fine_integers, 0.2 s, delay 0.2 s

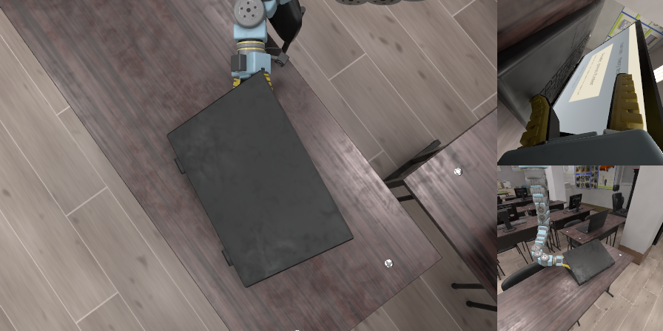R 544 103 75, 29 94 -18, -59 32 74, 92. Base. Camera 630 328 1076, -5 -12 -99, -95 30 1
54390,10293,7528,-4222,19848,14770,9199,0,0,0

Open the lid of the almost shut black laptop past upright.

55848,10112,7037,-363,21254,17400,9193,1,-2,0
